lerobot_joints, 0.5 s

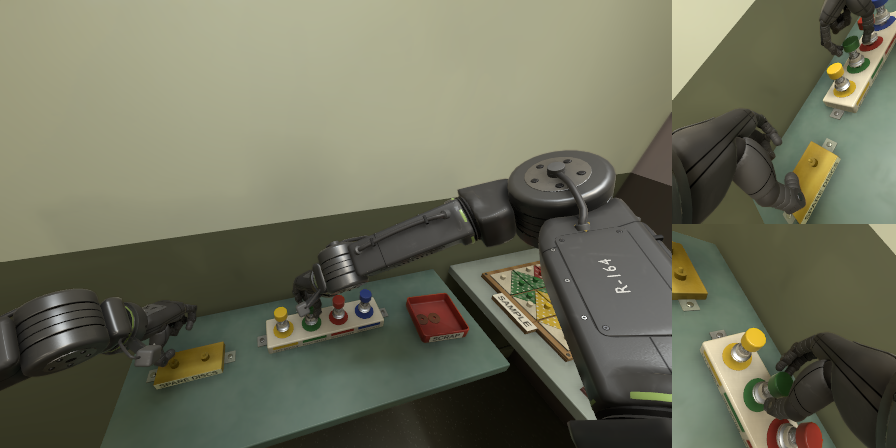R joints 109 32 -126 113 55 -44 76, 516 -69 847, -2 -2 -100, 91 40 -2, 33, tips 12 17 105, 20 62 105, 5 62 105, -8 35 53, -18 34 47. L joints 89 62 -95 128 58 -59 51, 471 167 886, 0 0 -100, -92 40 0, 24, tips 13 -14 91, 14 -65 92, 5 -37 62, -8 -34 55, -18 -32 50. Torso joints 634. Base. Camera 139 -24 1323, 80 -22 -56, -27 -96 0
{"right_j1.pos": 109.0, "right_j2.pos": 32.3, "right_j3.pos": -126.1, "right_j4.pos": 112.6, "right_j5.pos": 55.4, "right_j6.pos": -43.7, "right_j7.pos": 75.5, "right_grip.pos": 41, "right_thumb_x.pos": 12.4, "right_thumb_y.pos": 16.5, "right_thumb_z.pos": 104.6, "right_index_x.pos": 20.4, "right_index_y.pos": 62.3, "right_index_z.pos": 105.0, "right_middle_x.pos": 5.3, "right_middle_y.pos": 62.4, "right_middle_z.pos": 105.3, "right_ring_x.pos": -8.3, "right_ring_y.pos": 34.6, "right_ring_z.pos": 53.5, "right_little_x.pos": -18.4, "right_little_y.pos": 33.5, "right_little_z.pos": 47.0, "left_j1.pos": 89.2, "left_j2.pos": 62.5, "left_j3.pos": -95.5, "left_j4.pos": 127.7, "left_j5.pos": 57.9, "left_j6.pos": -59.1, "left_j7.pos": 50.8, "left_grip.pos": 30, "left_thumb_x.pos": 13.2, "left_thumb_y.pos": -14.1, "left_thumb_z.pos": 90.5, "left_index_x.pos": 13.7, "left_index_y.pos": -64.5, "left_index_z.pos": 91.8, "left_middle_x.pos": 5.2, "left_middle_y.pos": -36.5, "left_middle_z.pos": 62.1, "left_ring_x.pos": -8.5, "left_ring_y.pos": -33.9, "left_ring_z.pos": 55.0, "left_little_x.pos": -18.0, "left_little_y.pos": -32.3, "left_little_z.pos": 49.7, "t1.pos": 634.5, "forward.pos": 0.0, "left.pos": 0.0, "turn_left.pos": 0.0}

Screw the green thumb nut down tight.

{"right_j1.pos": 96.6, "right_j2.pos": 39.1, "right_j3.pos": -111.5, "right_j4.pos": 97.4, "right_j5.pos": 108.9, "right_j6.pos": -37.7, "right_j7.pos": -26.3, "right_grip.pos": 41, "right_thumb_x.pos": 12.6, "right_thumb_y.pos": 16.5, "right_thumb_z.pos": 104.6, "right_index_x.pos": 20.3, "right_index_y.pos": 62.4, "right_index_z.pos": 105.0, "right_middle_x.pos": 4.8, "right_middle_y.pos": 62.7, "right_middle_z.pos": 105.3, "right_ring_x.pos": -8.3, "right_ring_y.pos": 34.1, "right_ring_z.pos": 54.9, "right_little_x.pos": -18.0, "right_little_y.pos": 33.0, "right_little_z.pos": 49.2, "left_j1.pos": 89.1, "left_j2.pos": 62.4, "left_j3.pos": -95.6, "left_j4.pos": 127.6, "left_j5.pos": 57.8, "left_j6.pos": -59.0, "left_j7.pos": 50.9, "left_grip.pos": 30, "left_thumb_x.pos": 13.2, "left_thumb_y.pos": -14.1, "left_thumb_z.pos": 90.6, "left_index_x.pos": 13.5, "left_index_y.pos": -64.8, "left_index_z.pos": 91.7, "left_middle_x.pos": 5.2, "left_middle_y.pos": -36.6, "left_middle_z.pos": 62.2, "left_ring_x.pos": -8.5, "left_ring_y.pos": -34.1, "left_ring_z.pos": 55.0, "left_little_x.pos": -17.6, "left_little_y.pos": -32.4, "left_little_z.pos": 49.2, "t1.pos": 635.1, "forward.pos": 0.0, "left.pos": 0.0, "turn_left.pos": 0.0}
